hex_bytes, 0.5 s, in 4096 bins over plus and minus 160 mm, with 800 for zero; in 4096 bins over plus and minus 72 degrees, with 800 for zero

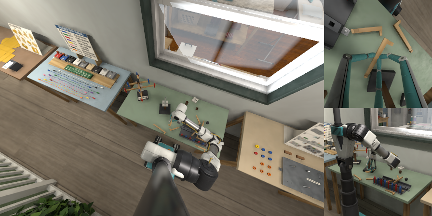R 93 1115 317, -23 97 -6, -93 -20 32, 6, tips 0 -14 198, 4 6 198, -3 6 197. Base. Camera 1179, 0 92 38, 100 0 0

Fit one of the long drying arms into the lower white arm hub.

8159926B36C79C7C71A99800800800800800800800800800800800800
